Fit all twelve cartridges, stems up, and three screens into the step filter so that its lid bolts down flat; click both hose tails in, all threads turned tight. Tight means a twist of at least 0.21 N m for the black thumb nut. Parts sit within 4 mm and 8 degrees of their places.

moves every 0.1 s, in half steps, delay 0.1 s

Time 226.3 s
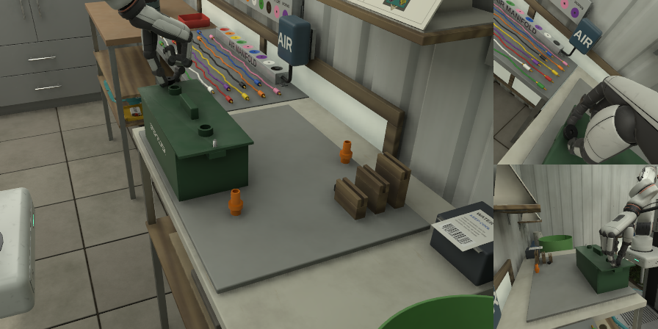C531 R452612541500600500588500547008t513547676i529588679m509563599r486559588l469558579e385513432

Rt510510497
Rt504499500i497500500
Rt501496500i498503500
Rt500495500i499505500
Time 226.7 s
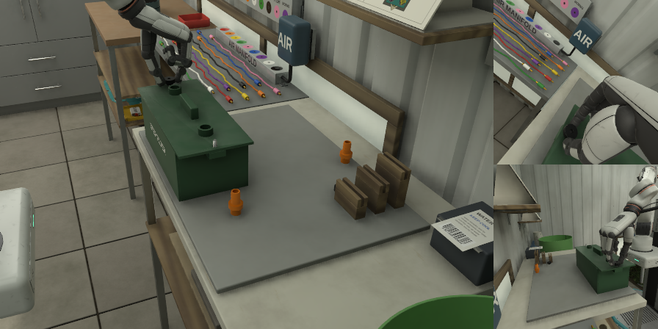C531 R452612541500600500588500547012t521544677i522590679m509563599r486559588l469558579e385513432

Rt496496500i503503500
Rt489500500i510500500
Rt484505500i516495500
Rt484509500i516491500
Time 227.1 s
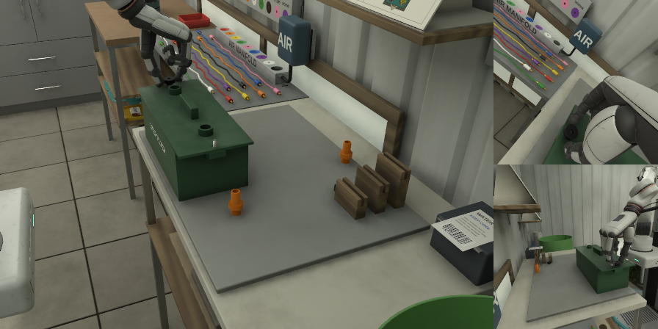C531 R452612541500600500588500547016t513540677i529593679m509563599r486559588l469558579e384513432

Rt491510499i508491499
Rt500510499i500491498
Rt508511499i495489497
Rt509510499i494489497
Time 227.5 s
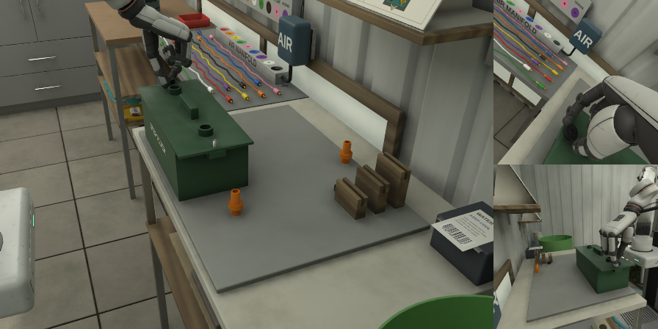C531 R452612541500600500588500547000t503552676i540583678m509563599r486559588l469558579e384513432

Rt509504500i495492498
Ri495493498
Rt510503499i494493497
Rt511504499i493493497
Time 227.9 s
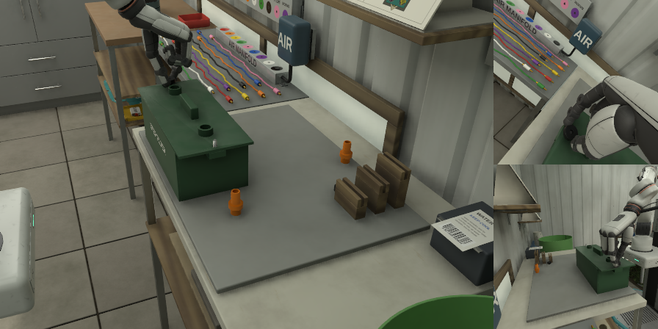C531 R452612541500600500588500547000t507552676i537583679m509563599r486559588l469558579e385513432

Rt512505498i492493497
Rt512506498i492492497
Rt512508497i492491496
Rt511509497i494490497
